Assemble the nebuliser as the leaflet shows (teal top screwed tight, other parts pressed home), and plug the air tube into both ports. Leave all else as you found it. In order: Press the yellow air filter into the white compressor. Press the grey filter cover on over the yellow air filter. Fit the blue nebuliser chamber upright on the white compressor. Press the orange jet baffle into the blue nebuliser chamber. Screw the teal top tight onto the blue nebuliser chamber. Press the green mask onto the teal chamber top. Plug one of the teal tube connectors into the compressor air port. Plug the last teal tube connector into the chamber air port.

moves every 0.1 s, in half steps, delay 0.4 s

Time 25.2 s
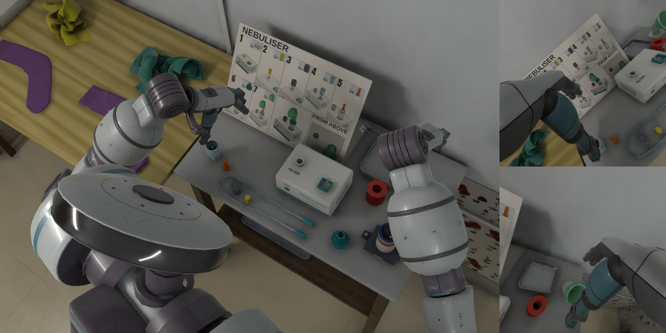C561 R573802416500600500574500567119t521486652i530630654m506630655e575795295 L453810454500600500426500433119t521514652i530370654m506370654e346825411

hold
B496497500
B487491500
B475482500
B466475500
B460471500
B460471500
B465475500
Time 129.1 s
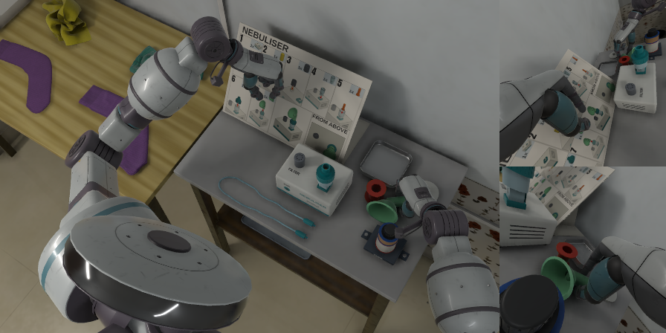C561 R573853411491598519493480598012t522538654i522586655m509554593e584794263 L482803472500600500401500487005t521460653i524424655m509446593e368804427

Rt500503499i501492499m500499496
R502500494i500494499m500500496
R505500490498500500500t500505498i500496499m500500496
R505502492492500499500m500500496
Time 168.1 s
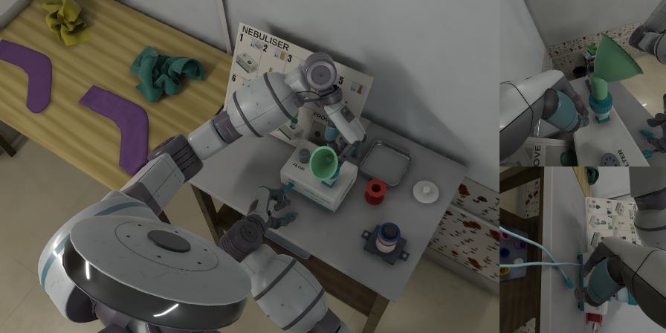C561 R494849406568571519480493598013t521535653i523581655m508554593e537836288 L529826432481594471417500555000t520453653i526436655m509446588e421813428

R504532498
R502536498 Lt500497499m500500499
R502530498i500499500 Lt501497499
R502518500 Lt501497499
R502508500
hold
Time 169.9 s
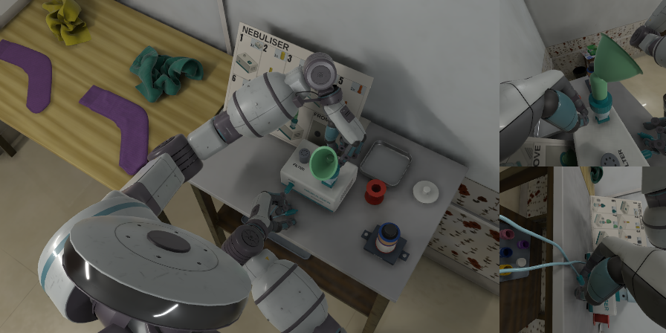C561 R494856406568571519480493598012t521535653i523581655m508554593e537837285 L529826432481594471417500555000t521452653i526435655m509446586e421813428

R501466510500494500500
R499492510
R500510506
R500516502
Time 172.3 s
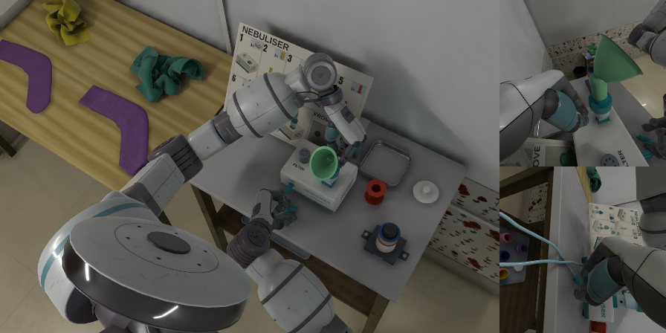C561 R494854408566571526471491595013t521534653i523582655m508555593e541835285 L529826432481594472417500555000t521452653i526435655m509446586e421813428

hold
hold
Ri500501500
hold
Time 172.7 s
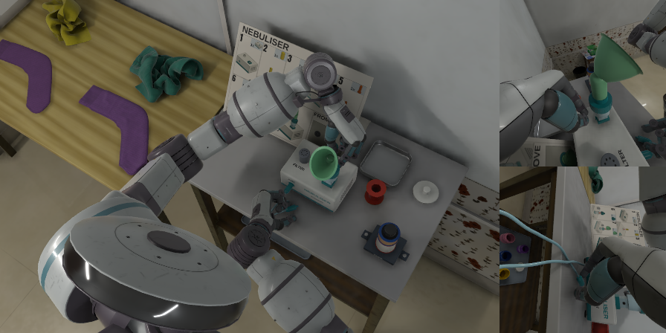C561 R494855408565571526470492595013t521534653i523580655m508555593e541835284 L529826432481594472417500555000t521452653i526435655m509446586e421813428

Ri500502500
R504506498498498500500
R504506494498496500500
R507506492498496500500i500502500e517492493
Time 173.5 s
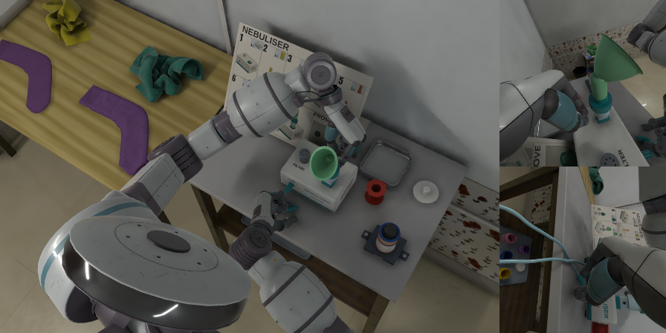C561 R495855408565571527469492595013t521534653i523582655m508555593e542835283 L529826432481594471417500555000t521452653i526435655m509446586e421813428

R505504492498494500500i500499499
R504504494i500498499
hold
R502504498500500500500
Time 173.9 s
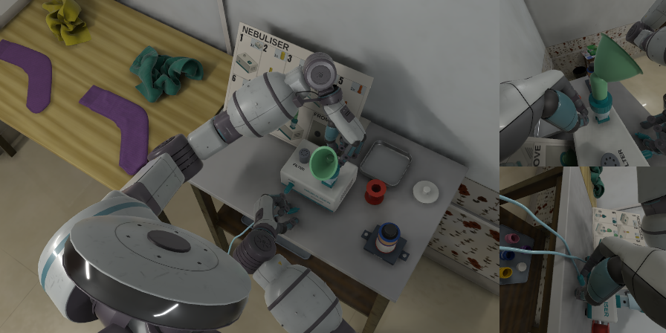C561 R496856406564571530465493593013t521535653i523583655m508555593e545833281 L529826432481594471417500555000t521452653i526435655m509446586e421813428

Rt502498500i500499500
hold
hold
R502502500500502500500t501499501i500501500
R502502502500504500500t501500500i500499500
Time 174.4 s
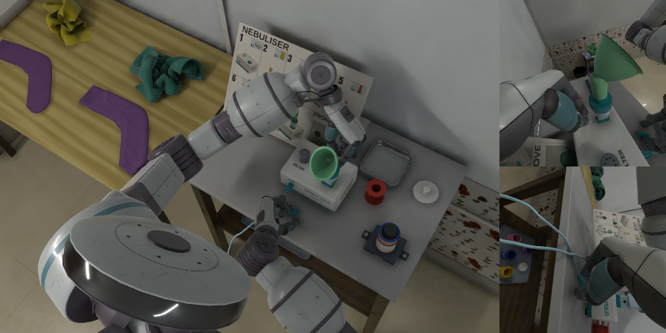C561 R496856405563571531462493592012t521536653i523582654m508555593e547832280 L529826432481594471417500555000t521452653i526435655m509446586e421813428

Rt501503499i501496499m500500498
R502504502500504500500t501507498i501492498m500499496
R502502504500504500500t502508498i501492498
R500502504500504500500m500500496
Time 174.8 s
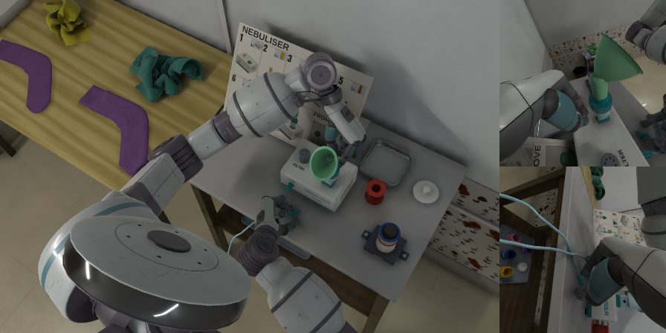C561 R496856405563571531463493593012t521536653i523582654m508555593e547832280 L529826432481594471417500555000t521452653i526435655m509446586e421813428

R500500504500504500500t501503500i500498500m500500496
R500500502500504500500t501499501i500501501m500500496
R500500502500504500500t501501501i500500501m500500496
R500502502500504500500t501499501i500502501m500500496
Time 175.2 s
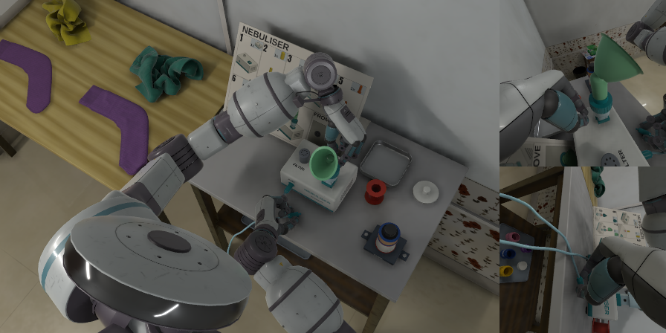C561 R496856406564571529465493594002t521542651i524575653m508554589e545833280 L529826432481594471417500555000t521452653i526435655m509446586e421813428

R500502504500504500500i499501501m500501497
R500502504500504500500t501500500m500501500
R502502504500504500500i500499500m500500502
R502502502500504500500t501495501i500503500m500500505
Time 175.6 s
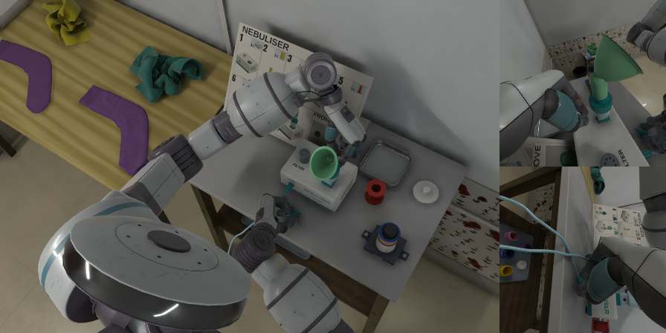C561 R496856406565571527468493595002t521542652i524575654m509554584e544834281 L529826432481594471417500555000t521452653i526435655m509446586e421813428

R502502502500504500500t501494501i500504500
R500502502i499505501
Rt501494502m500500503
hold
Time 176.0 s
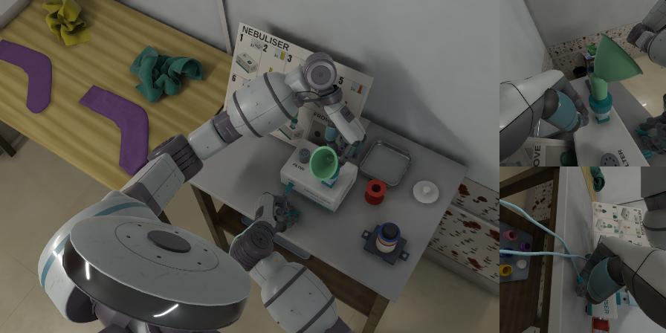C561 R496856406566571525471493595004t521541652i524576654m509555584e542835283 L529826432481594472417500555000t521452653i526435655m509446586e421813428

R500500500t502496501m500500503
Rm500500503
R502502500t503498501
R502502500500502500500m500500502
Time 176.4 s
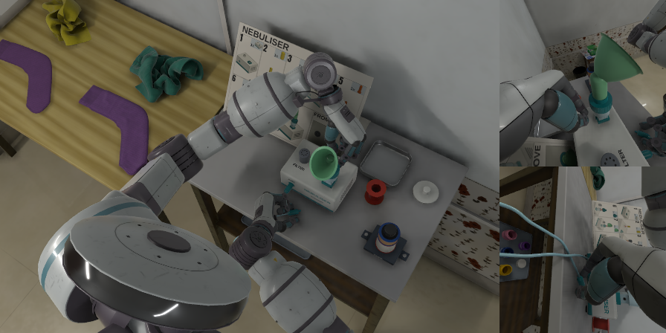C561 R496856407566571524472494596010t520537653i523580655m509555588e541835283 L529826432481594471417500555000t521452653i526435655m509446586e421813428

Rt503499500i499499499
Rt503499500m500500501
Ri500499500
Rt504500500
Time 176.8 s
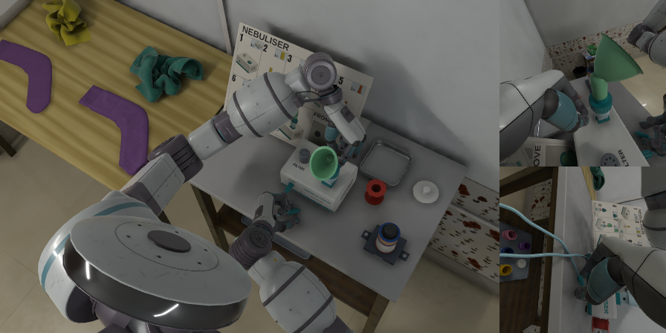C561 R496856407566571524472494596012t520536654i523581655m509554592e541835283 L529826432481594471417500555000t521452653i526435655m509446586e421813428

Rt503501500
Rt501505500i500497500
Rt501506500i501495500
Rt501506500i501495500
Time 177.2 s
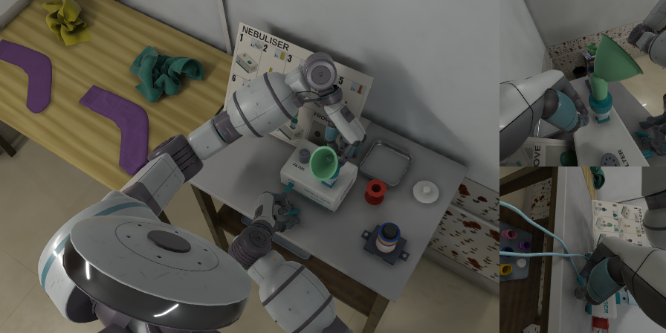C561 R496856407567571524473494596011t520536654i523579655m509554593e541835283 L529826432481594471417500555000t521452653i526435655m509446586e421813428

Rt501506500i501494500
Rt501506500i500495500
Rt501502500i500499500
Rt502505498i501495498m500500499
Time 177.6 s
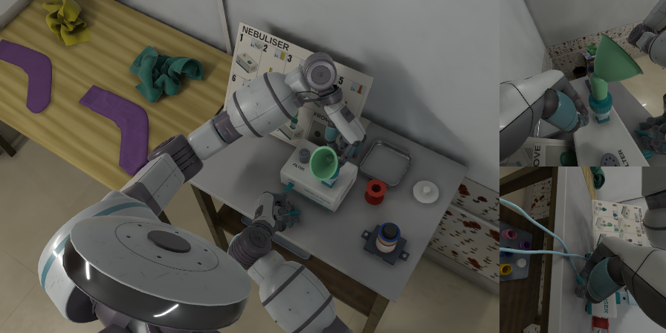C561 R496856407567571524473494596005t520539654i524576655m509554593e541835283 L529826432481594471417500555000t521452653i526435655m509446586e421813428

Rt502508497i501492497m500499496
Ri501493498
Ri501493498m500500496
Rm500500496
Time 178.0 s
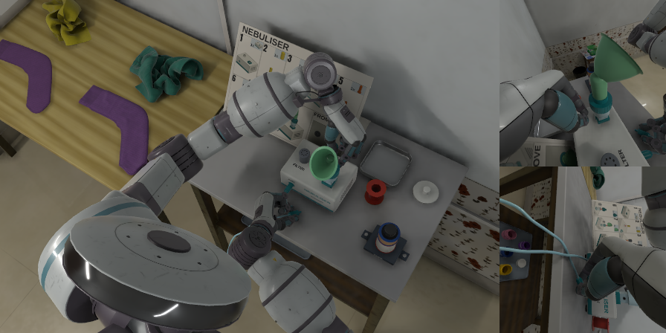C561 R496856407567571524473494596002t520542654i524573656m509554593e541835283 L529826432481594471417500555000t521452653i526435655m509446586e421813428

Rm500500496
R500500500t501504499i501496499m500500496
R500490500i501495499m500500497
R502478500502498500500i501496499m500501498
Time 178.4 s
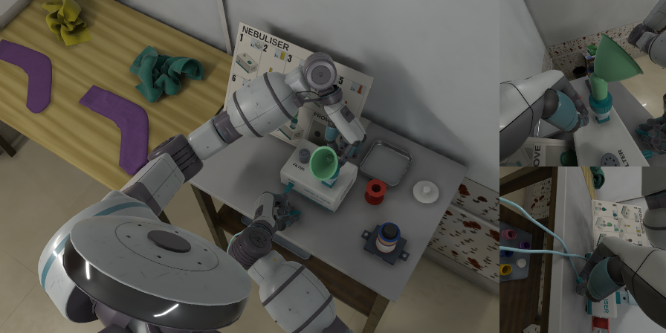C561 R496856407567571524473494596000t520543653i524572655m509554588e541835283 L529826432481594471417500555000t521452653i526435655m509446586e421813428

R508460499504490498500t501504499m500501500
R516448497508482499500m500500501
R526438496510472499500m500500502e570456473
R533434494512468499500e587442465
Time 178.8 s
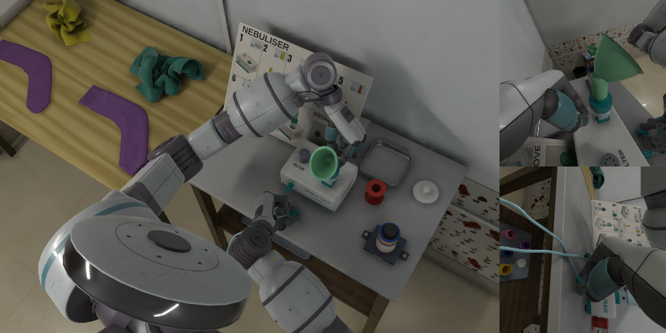C561 R496855407566571524473493596000t521543653i524573655m509554583e541835283 L529826432481594471417500555000t521452653i526435655m509446586e421814428

R535432495514464499500t501505499i500495498
R536436497514464499500t501506499i501494498m500500499
R546452498514464499500t501507498i501493498m500500497
R558470498514464501500t501508498
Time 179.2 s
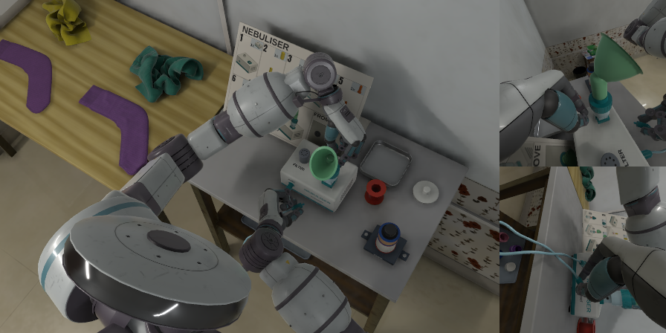C561 R500843407563568538459488590001t521543653i524573655m509555584e550830280 L529826432481594471417500555000t521452653i526435655m509446586e421814428

R572488498514464503500m500500497
R582498498512464503500m500501497
R580504500512466505500
R572506502512470505500
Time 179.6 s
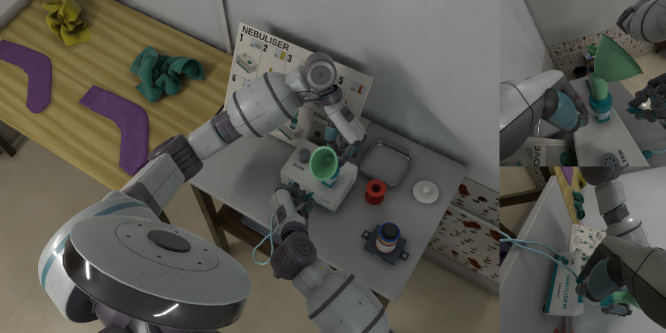C561 R508831407551563559437481576000t521543653i524572655m509555583e567816271 L529826432481594471417500555000t521452653i526435655m509446586e421814428

R550514500508478505500
R528518500504488502500
R510514501t501505499i500495499
Rt501503499i500497499m500499502
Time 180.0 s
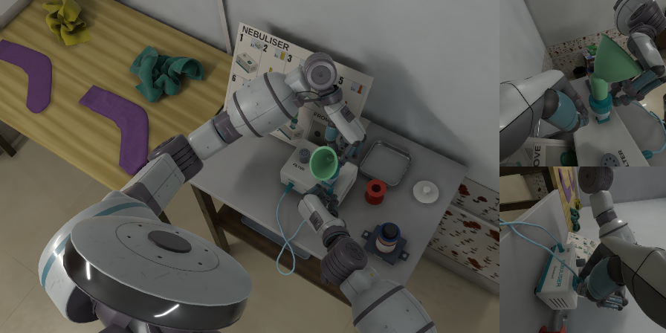C561 R522830407534558574422473556001t520543653i524572655m509556580e581799256 L529826432481594471417500555000t521452653i526435655m509446586e421814428

Rm500499503
Rt501504499m500499504
Rm500500503
R500502500
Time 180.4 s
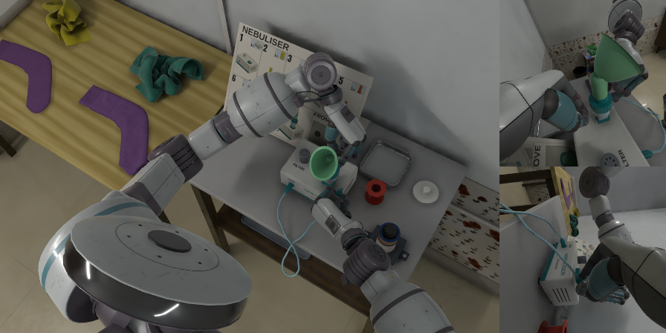C561 R527833408527556578418471549001t520543653i524572655m509556579e585792252 L529826432481594471417500555000t521452653i526435655m509446586e421814428

R498506502
R496512502
R498516502
R500516500
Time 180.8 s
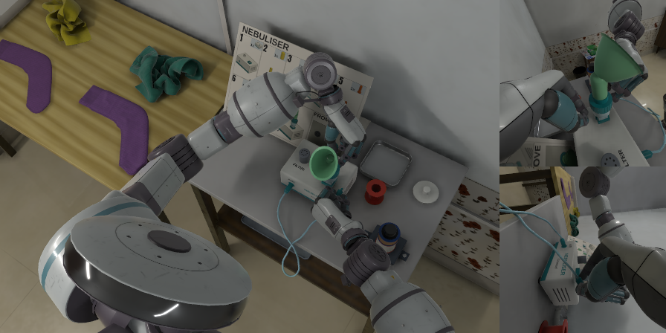C561 R527833408527556578418471549001t521542653i524573655m509555584e585792252 L529826432481594471417500555000t521452653i526435655m509446586e421814428

R500518500
R498518498
R500516498
hold
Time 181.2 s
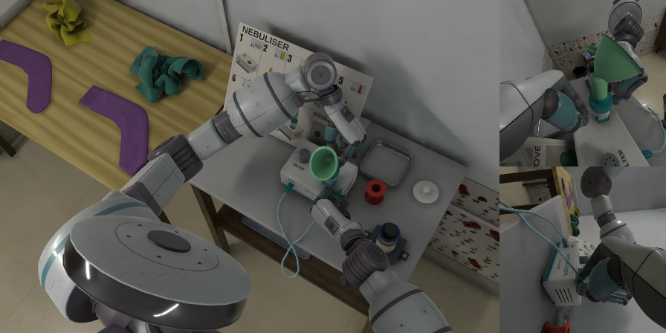C561 R527835408527556578418471549001t519543653i524574655m509555584e584794253 L529826432481594471417500555000t521452653i526435655m509446586e421813428

Rt504502500m500500501
hold
Rt504505499i502489497m500500501
Rt504516495i504478493 L498500496
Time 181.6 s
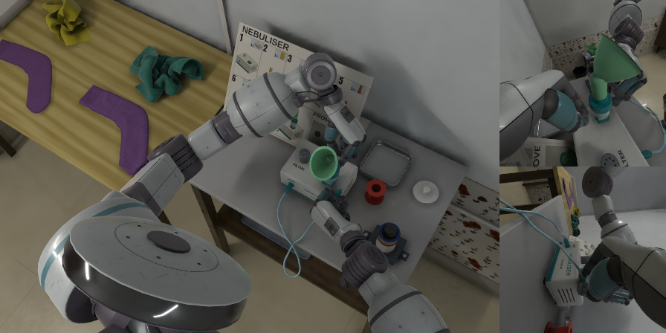C561 R527836408527555579418470549001t518544653i524575655m509555584e583795252 L529826432481594472417500555000t521452653i526435655m509446586e421814428

R500510500t505528489i506467486m500500499 L497498492
R500502500t506533485i508461481m500500497
R500492500m500500496 L500500498
R502484498t505532486i508461481m500500496
R504476494498498498500t505530487i507464483m500501497
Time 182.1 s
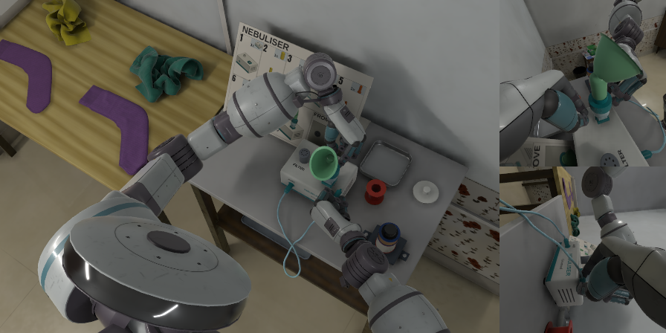C561 R527836408527555579418470549000t520545653i524575655m509555585e583796252 L528826431481594471417500555000t521452653i526435655m509446586e420814428

R516478477496498496500t504525491i505471488m500501497
R527484458494500494500t504518494i504478492m500501497
R526494448493500489500t503515495i502482493
R512500453491500487500
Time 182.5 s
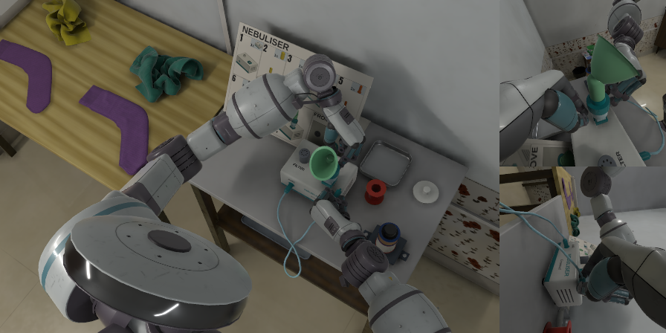C561 R527835408527556578418471549000t520545653i524573655m509555581e584794252 L528826430481594471417500555000t521452653i526435655m509446586e420814428

R476500494489500487500t504518494i502480492m500500501e516474531
R441500540489500487500t504518494i502482493e509498589
R427500563491500487500t505521493i503479492 Lt500497499
R437500557491500489500t504519494i503481493
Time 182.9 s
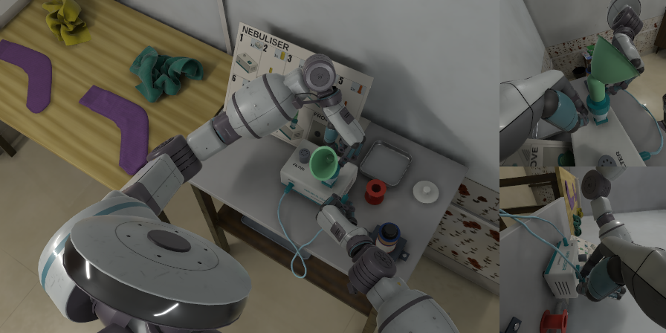C561 R531831400530557577417476550000t520544653i525572655m509556577e588785247 L528826430481594471417500555000t521452653i526435655m509446586e420814428

R457500539495500492500t505522492i504477491
R472496522496500496500t505526491i505474489
R485500507t505525491i505475490
Rt504518494i503482493m500500499
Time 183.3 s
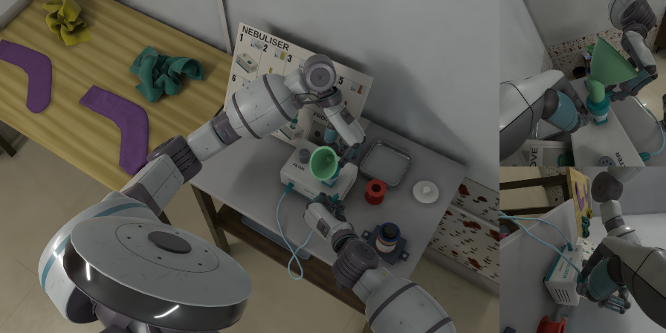C561 R522832404535559573415488551000t520543653i524572655m509556578e589784260 L528826430481594472417500555000t521451653i526435655m509446586e420814428

Rt504516495i500483493
Ri496483493
Rt506516495m500500501
hold
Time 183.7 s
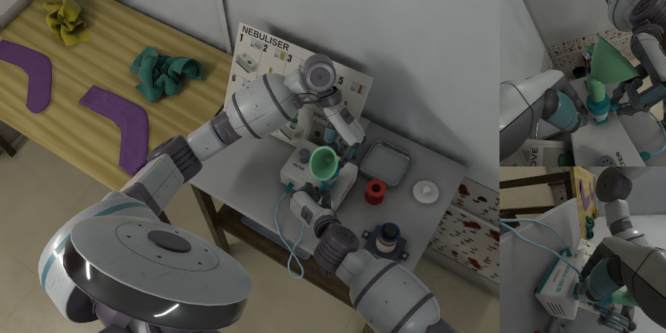C561 R516831410538559571415493552000t520544653i527572655m509556578e588785271 L528826430481594472417500556000t520451652i526435655m509446586e420814428

hold
hold
hold
hold
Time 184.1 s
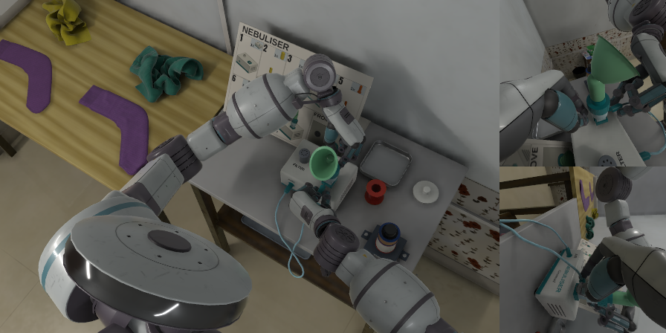C561 R516832410538560571415493551000t520543653i524572655m509556578e588785271 L528826430481594471417500555000t520451652i526435655m509446586e420814428

R500500502500502500500 L498500498
R500500504500504500500 L498500496
R500502506500506500500 L498500496
R501502508500508500500
R503502508
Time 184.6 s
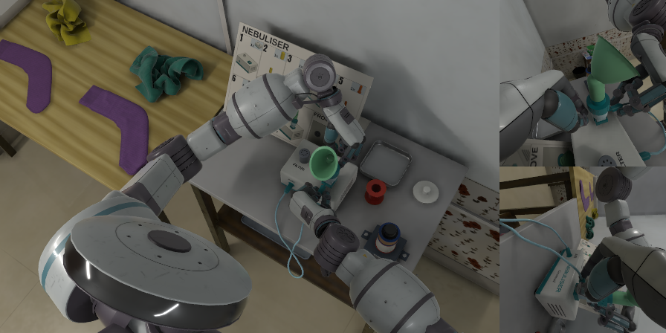C561 R516832410538560571415493551001t521543653i524572655m509556578e588785271 L528826430481594471417500555000t520451652i526435655m509446586e420814428

R503500508
hold
hold
hold
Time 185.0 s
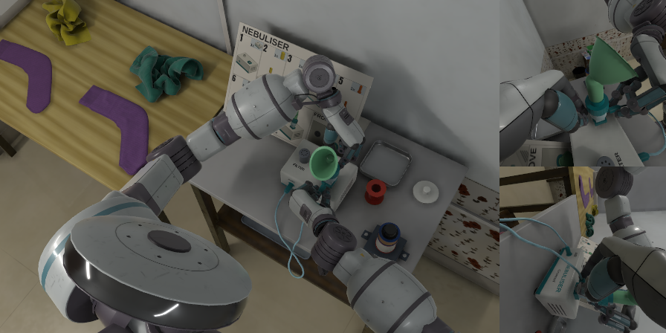C561 R516832411540560569417492555001t521543653i524572655m509556578e587788272 L528826430481594471417500555000t520451652i526435655m509446586e420814427

R504502502 L498500498
R508502507498502500500t502517495 L496500496
R509500509 L494500494
R507500511 L494500494
R509500511t502519494i503481493 L494500494
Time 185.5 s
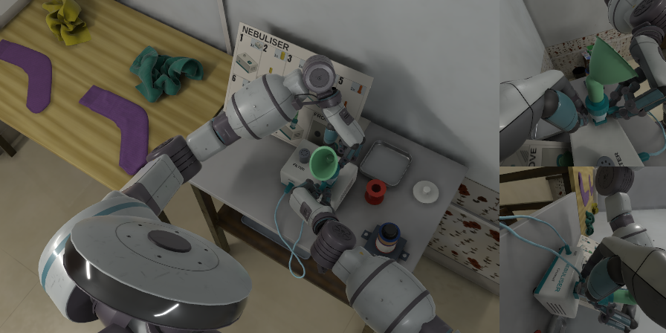C561 R517832412541560569417492555001t521543653i524572655m509556578e587788272 L528826430481594471417500555000t520451652i526435655m509446586e420814427

R511500513t503523492i504478491 L495500492
Rt503526490i505474489
Rt504530488i506471487 L496502494
Rt504533486i506468485
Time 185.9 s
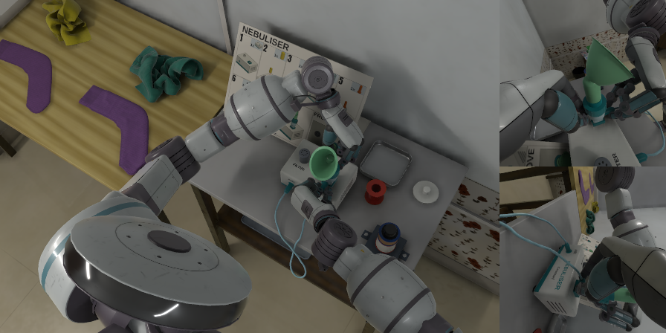C561 R518832413541560568418493556001t521543653i524572655m509556578e587788274 L527826429481594472417500555000t520451652i526435655m509446586e419815427

Rt505536484i507465483
hold
R502500502 L500502498
R500500500t503527489i505473488 L502502500
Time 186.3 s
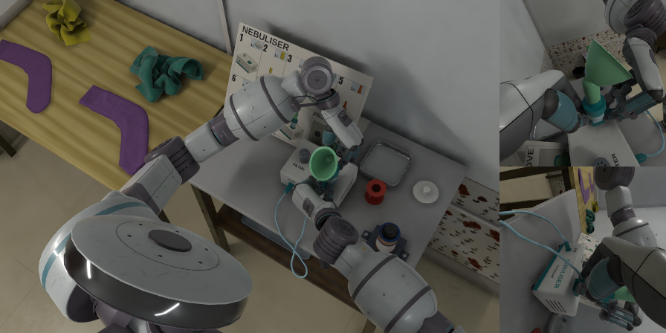C561 R519832415541560568418493556000t521543653i524571654m509556578e587787274 L527826428482594472417500555000t520451652i525434655m509446586e418815427

Rt501509497i501490497 L504500504
R500500500t501500500i501500500 L504500506
L504500504
Rt501500500i500500499
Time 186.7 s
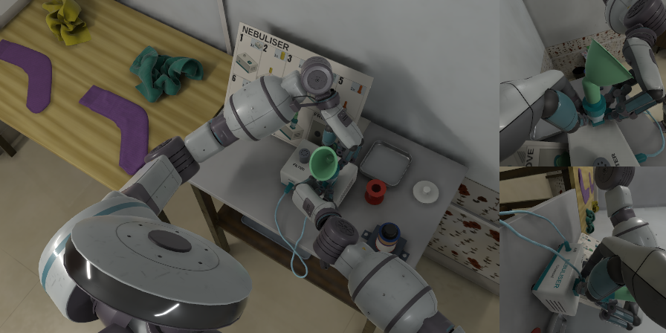C561 R519832414541560568418493556000t521544653i525571655m509556579e587787274 L527826429482594472417500555000t520451652i525434655m509446586e418815427

Ri499500500
Rt500498500i499502500
Rt500494500i499506500m500498503
Rt500492499i499509499m500499504
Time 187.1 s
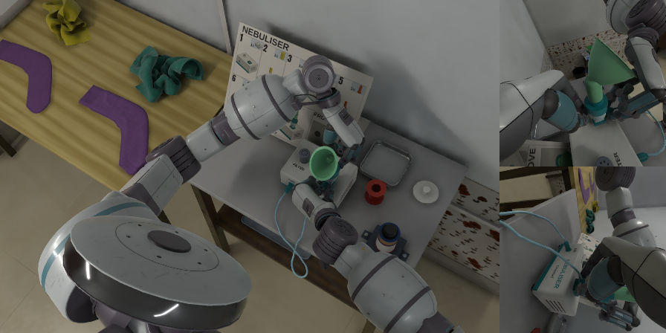C561 R518832414542560568418493556003t521542653i525573655m509556579e587787274 L528826429481594471417500555000t520451652i526435655m509446586e419814427

Rt500495500i499506500m500499509
Rm500501506
Rm500500504
Ri500499500m500500503
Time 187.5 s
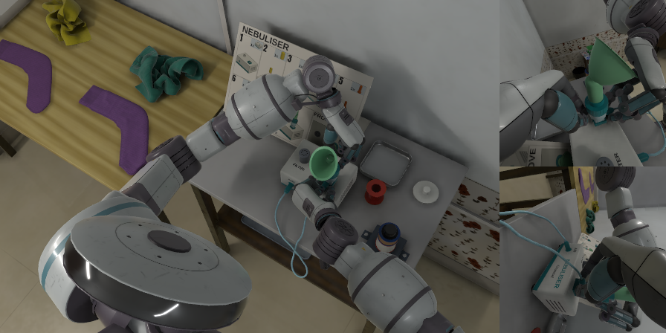C561 R519832414542560568418493556008t521538653i524577655m509555580e587787274 L528826429481594471417500555000t520451652i526435655m509446586e419814427

Rt500501500
Rm499500503
Rm499500503
hold
R500498498m500500502 L500500502
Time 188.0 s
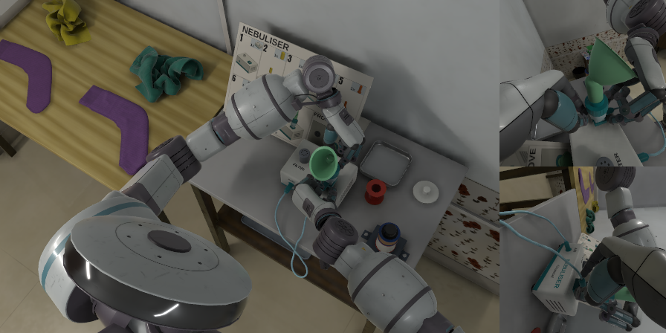C561 R519832414542560568418493556014t521534653i523582655m509555589e587787274 L528826429481594471417500555000t520451652i526435655m509446586e419814427

R497494492 L505494508
R491486483 L513484517
R486478471 L516464523
R483472459e508486477 L516446523
R484472445 L515430519e526460528
R489474437 L511426513e511446539
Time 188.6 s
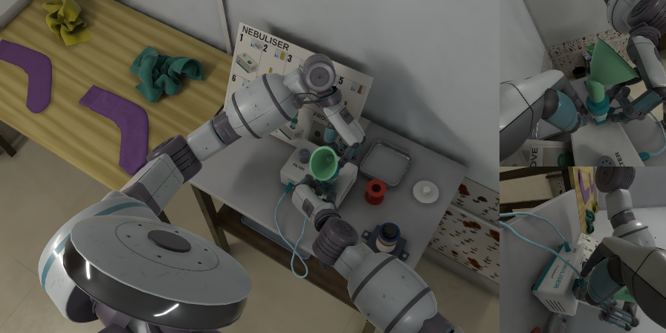C561 R518831413542560568418493556013t521535653i523582655m508554592e587787274 L528825431481594471417500555000t520451652i526435655m509446586e420814428

R491480433 L507442509e506454533
R495478437 L504458506
R498486450 L502484502
R500492468 L500494502
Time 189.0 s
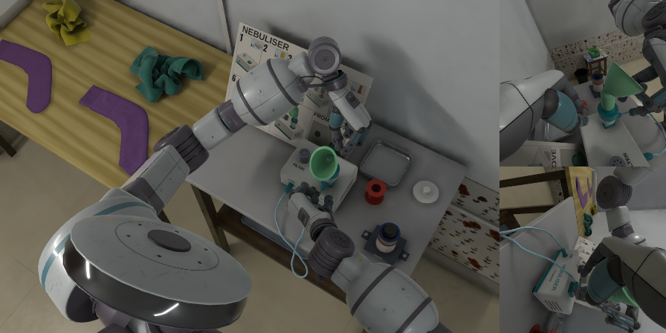C561 R515826404541560568418493556013t521535653i523581655m508554593e588785269 L532813435481594471417500555000t520451652i526435655m509446586e425808432

R499496486
hold
hold
hold
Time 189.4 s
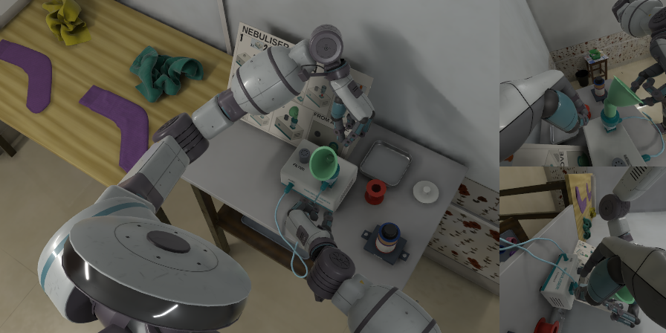C561 R514822392541560568418493556013t521535653i523581655m508554593e590783258 L532806436481594472417500555000t520451652i526435655m509446586e426801436

Rt500498500i500502500
Rt500495500i499505500 Lt501502500i500498500m500500502
Rt500491500i499508500 Lt501510501i499489501m499500505
Rt501490500i499510500 Lt501514501i498482501m499500507
Rt500493500i499507500 Lt500512500i498486500
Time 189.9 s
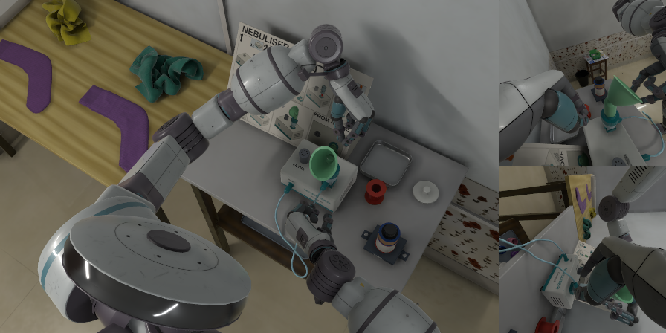C561 R514822391542560568418493556013t521535653i523582655m508554593e590783256 L532806436481594471417500555000t520451652i526435655m509446586e426802436

Rt500496500
hold
Li499500500
Li499500500
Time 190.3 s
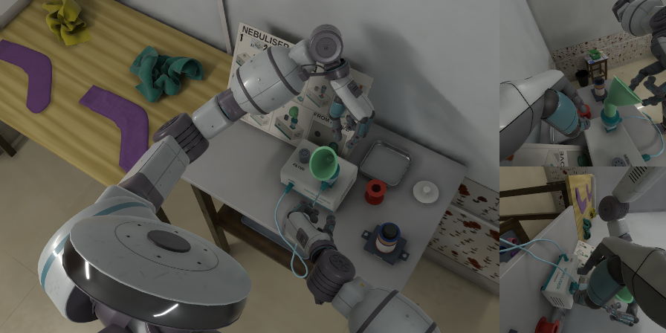C561 R514822391542560568418493556027t521525653i522591655m508555593e590783256 L532806436481594471417500555008t521462653i524421656m508446592e426802436

Lt500500501
hold
hold
hold
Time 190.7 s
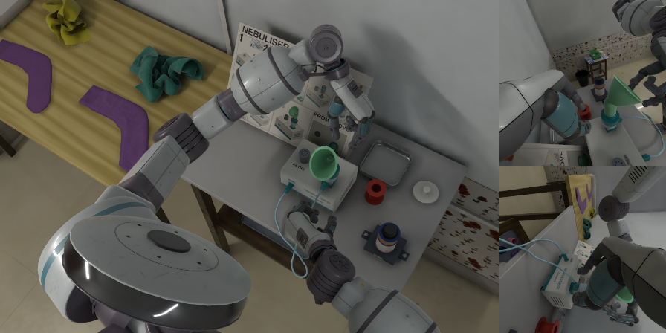C561 R514822391542560568418493556031t521523653i522593655m508555593e590783256 L532806436481594471417500555013t521466653i523418655m508446593e426802436

hold
hold
hold
hold
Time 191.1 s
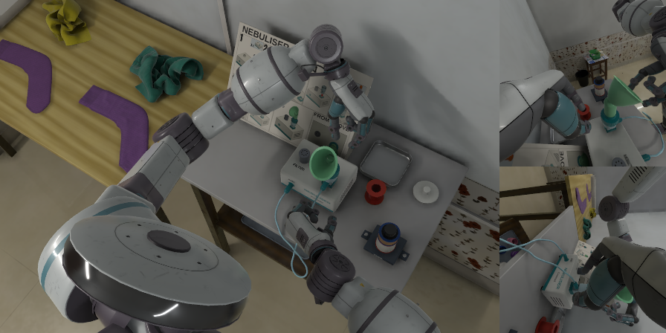C561 R514822391542560568418493556031t521523653i522593655m508555593e590783256 L532806436481594471417500555013t521466653i523418655m508446593e426802436

hold
hold
hold
hold
